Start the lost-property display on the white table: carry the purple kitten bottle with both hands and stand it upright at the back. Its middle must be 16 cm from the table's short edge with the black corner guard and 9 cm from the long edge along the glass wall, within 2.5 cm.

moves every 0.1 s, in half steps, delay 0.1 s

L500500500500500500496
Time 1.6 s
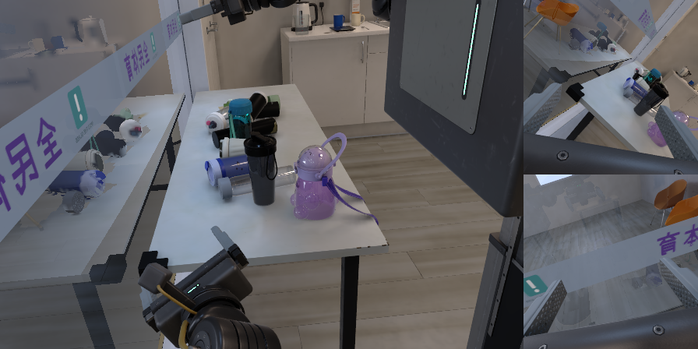C527 R455521492403525507508503600110e566475529 L463591366460512591582461541110e546601282

R500512500501500504500 L506502511501502502500
R498534501503502508500 L516504526499504503491
R498548505505502509500e501636544 L520504538499506504500
R495544504505502509500e497636535 L517502536
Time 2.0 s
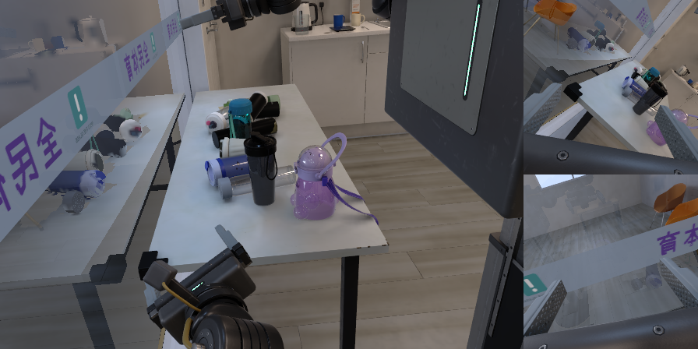C527 R455525492403522508509502600110e566482532 L465592369461512591583462540110e546601283

R496534499505500507500e497602520 L514502529499504503500
R498530494502500506500e491562510 L514502521499504503500
R501528496502502506500 L513502519499504504500
R500530500502502506500 L514504521499504504500
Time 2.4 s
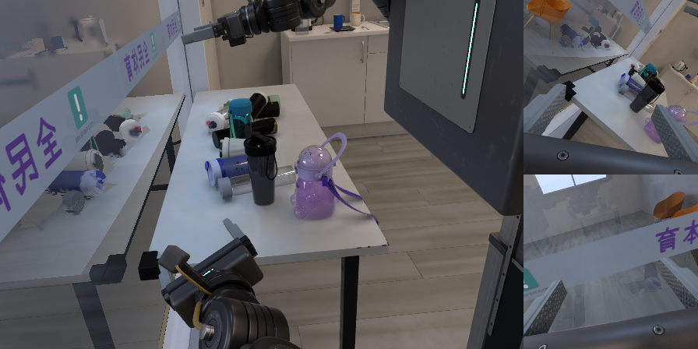C527 R454532493402518509509500600110e565502537 L467592374464511592585464538101e546602286

R501534504505502507500 L514504527499504503493
R505548509505502509500 L520504538499506503500
R512562509506504511500 L525506548499508504500
R514566510506506511500 L529506551498508507494
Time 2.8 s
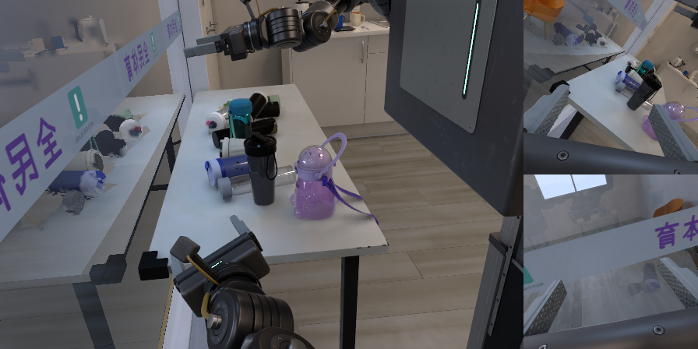C527 R455539493401513510510498599110e560510537 L471593380466511593587467536094e547603289

R513548508 L520504538499506504500
R511528507502504506500 L512502523499504504500
R510514503 L509502514
R511514500501502504500 L508500512501502502500
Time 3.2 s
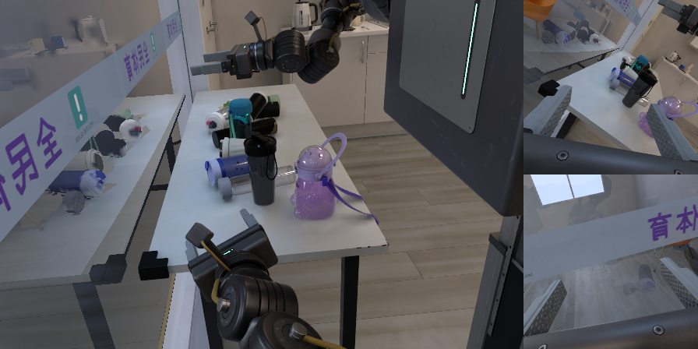C527 R457548494401508513512496599110e551519537 L474594387469511595590470532088e547604293

R508514499 L508502512500502500500
R509516501501502502500 L507502513500504500500
R507514502 L507502513
R509514501501502502500 L507500513499502503500
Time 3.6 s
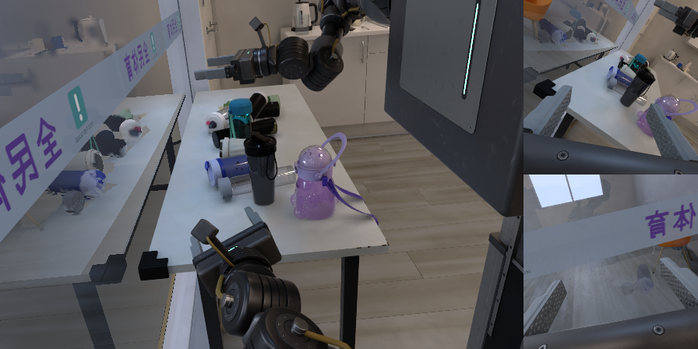C527 R459551495401507514514496599110e549522536 L475594390471510595590470531088e547604295

R508514499 L508502512499502503500
R508514499 L508502512
R508514497501500502500e496520495 L506502511501502502500
R508514499501500504500e505526496 L507500513
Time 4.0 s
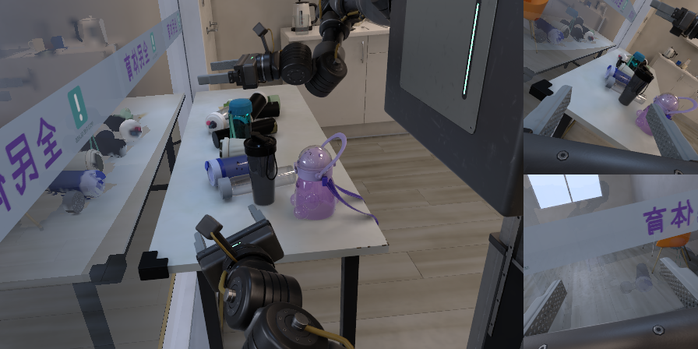C527 R460553495401506514514496599110e547525536 L477594392472511595591471530088e547605296

R509516501501502504500e512532498 L507500513501502502494
R511516500e518532498 L509500514499502503500
R515516499501502502500e525534498 L510502516499504503500
R518516502501502502500e530532496 L510502516
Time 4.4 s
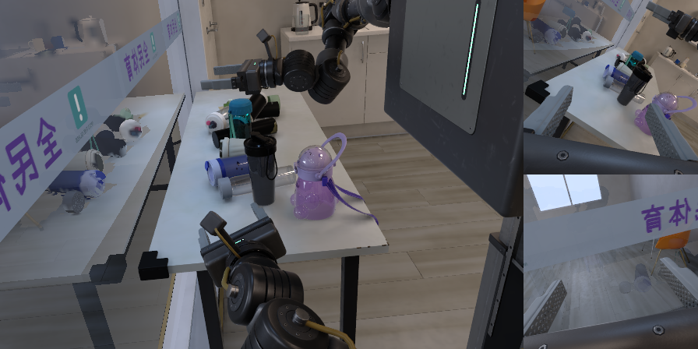C527 R462556495401504515515495599110e549530535 L478594394473510596592473529082e547605297

R518516504501502502500e530528496 L508502516
R518516502501502502500e524526496 L508502516499502503500
R517516500501502502500e521530493 L510502516
R515514499501502502500 L510502516499504503500
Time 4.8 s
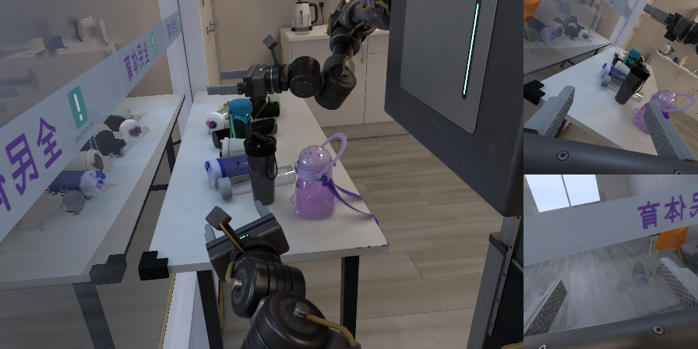C527 R466559495401503516516495599110e554536535 L480595398475510596593474527082e547605299

R515516501501502502500 L510502516
R517516500501502504500e519526493 L509502518501504502500
R519520500e528532490 L509502520501502502494
R542532498501504504500e557554482 L520504540499506504500e504504530
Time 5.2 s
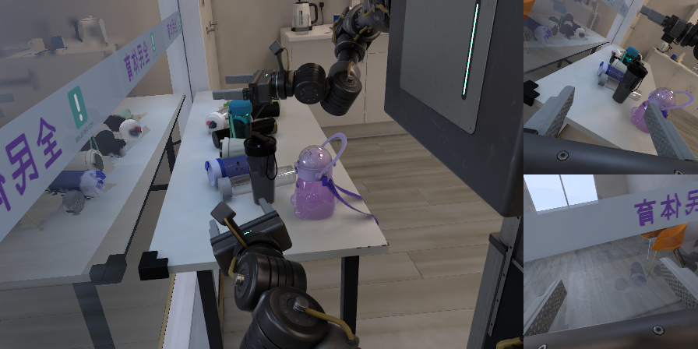C527 R468563495402501518518495598110e557540534 L481595401477510597593475525082e547606301

R571548496502508506500e589574469 L535508562498510507487e505504545
R595554494503512508500e620582456 L545508580497514510500e502502554
R606550493503512509500e639574443 L549510585498514511494
R608542487501512508500e652558432 L548510583498514511500
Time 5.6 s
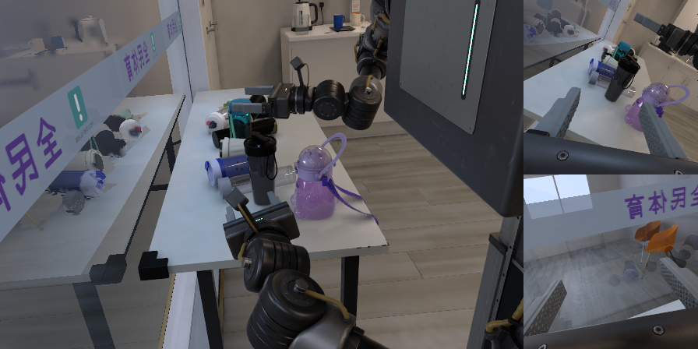C527 R482571494403497523523494597110e572552529 L488597413483510598596480519063e548606309

R605534484501512508500e651542423 L544510578497512510500
R574520487e608524441 L530506555498508507500e479496512
L516504526499504503500e457490468
R504502499 Le439484436
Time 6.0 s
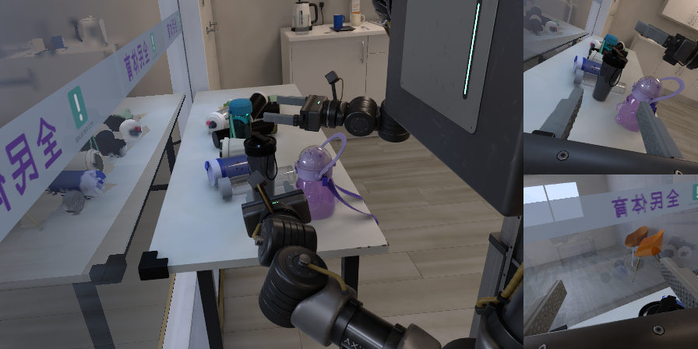C527 R499577492405493530530495595110e599561516 L495598426489511599598486513063e547606317

Le437476435
Le433472441
Le433468447
Le431464454
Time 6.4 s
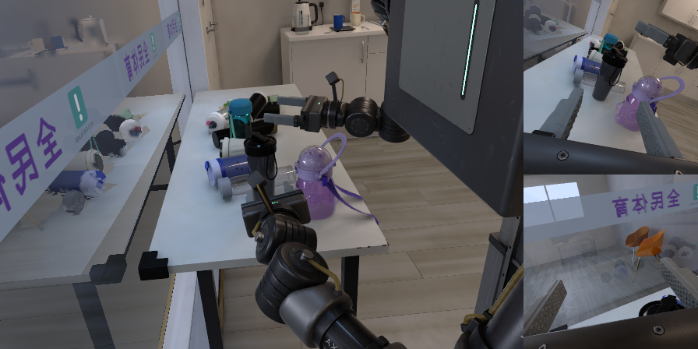C527 R499577492405493529530495595110e600560516 L495598426489511599598485513063e535602305

Le431460461
Le431456467
Le431452473
R520502495501504502500e527506480 L507500514501502502495e441460495
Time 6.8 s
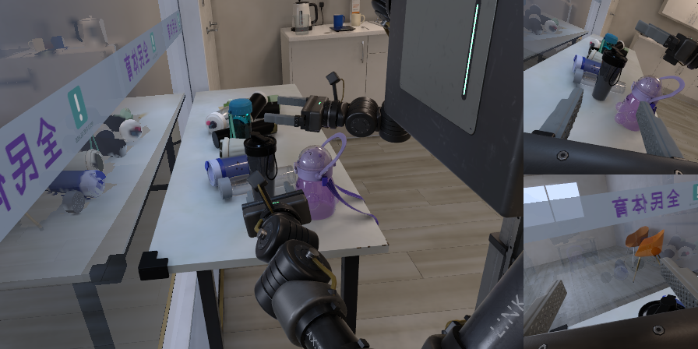C527 R499577492405493529530495595110e600561516 L495599426489511599598486513063e522595298

R559508486501508504500e585510440 L525504542499508504500e462480530
R596510479499514504500e624504407 L540508571499512509500e481498562
R615508472500516506500e626492400 L548510581498514511500
R617504470498518507500e605482408 L551510584498514511500
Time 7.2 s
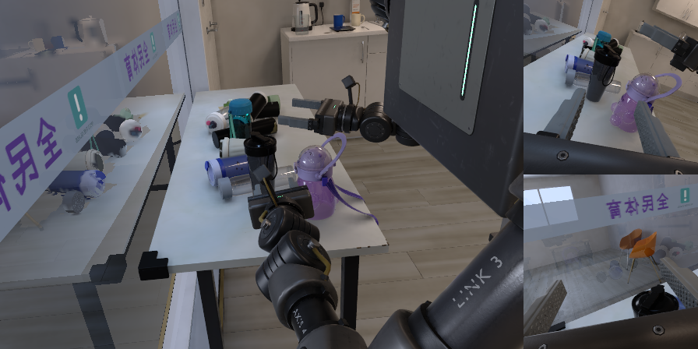C527 R510578490407491535536496593110e613562507 L499600435494511599599489508058e514590301

R612506469498520507500e589482409 L546510583497514510500
R605514472498520507500e579484406 L544512582497512510500
R597526474500520506500e574486396 L539510575497512510500
R586534478499518504500e563488395 L538510565496510508500
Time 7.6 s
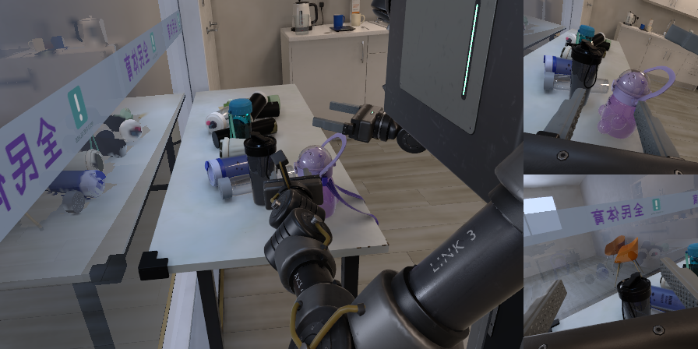C527 R531580485412488547547498588110e631558489 L508602450501512599600496499058e513590317

R566534483499514504500 L529504553498508507500
R543528489499508503500 L521506535499506504500
L509504518
R504506501
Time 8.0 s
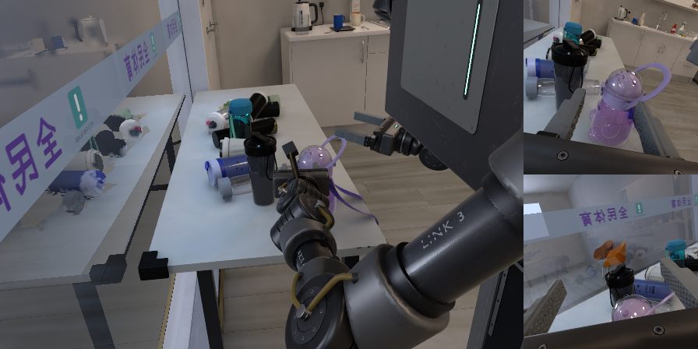C527 R543586482417486554554500584110e640557474 L513603460506513599600500494058e514589328

hold
R499500498
hold
L500498500
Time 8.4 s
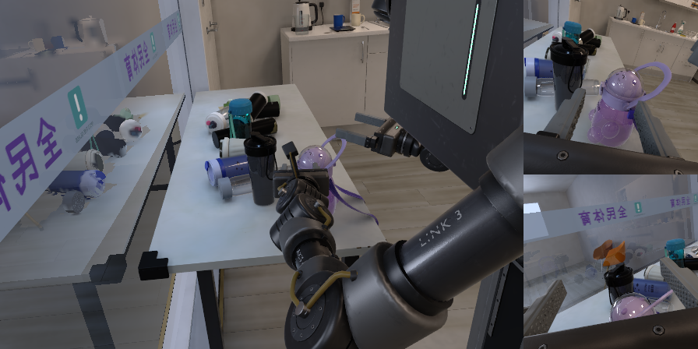C527 R543586482417486554554500584110e641557473 L513603460506513599600500494058e514589328

hold
hold
L500498500
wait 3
R500502500 L500502500
R500512500e501514497 L500512500e498510501
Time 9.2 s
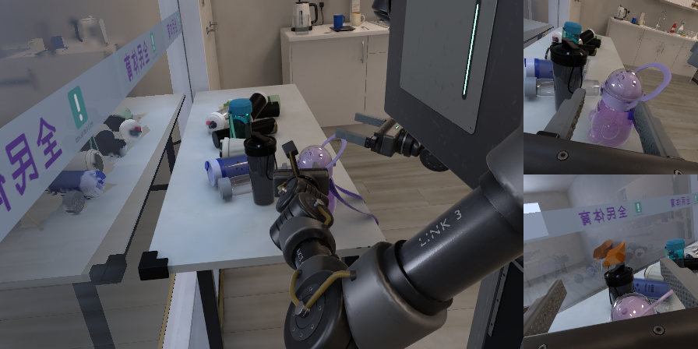C527 R543586482417486554554500584110e641557473 L513603460506513599600500494058e514589328

R500526500e501528497 L500526500e498524501
R500540500e499542498 L500540500e500540500
R500550500e499550496 L500550500e503548501
R500560500e496556495 L500560500e504552501
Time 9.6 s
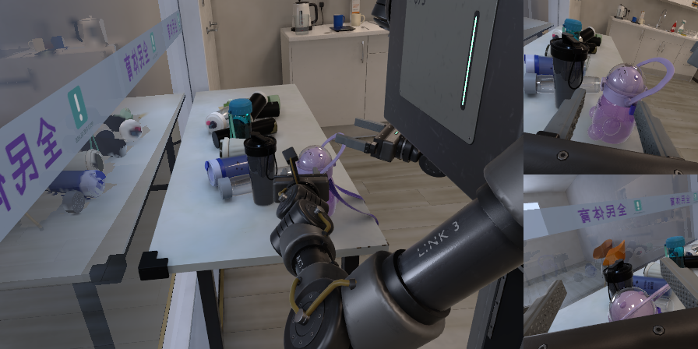C527 R543591482417486554554500584110e641561473 L513607460506513599600500494058e513593328

R502556499e499554496 L500556500e502550499
R502550499e500550500 L500550500e500548500
R500544500e500548500 L500546500e500548500
R500548500e498550501 L500548500e500548500
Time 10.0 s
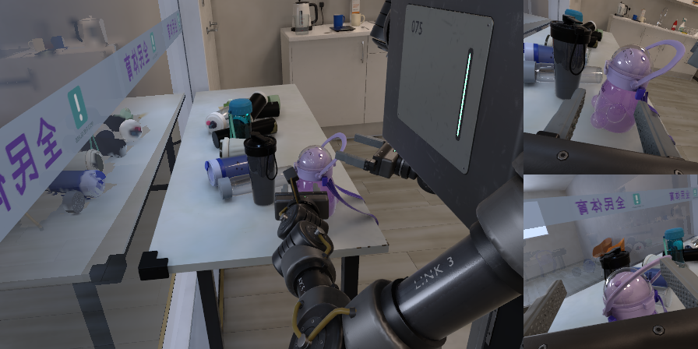C527 R543601482417486554554500584110e640571472 L513618460506513599600500494058e514602329

R500548500e499550498 L500548500e500548500
R500548500e500550500 L499546498e499548498
R500546500e500550500 L499546498e499548498
R500548500e500550500 L499548498e500550500
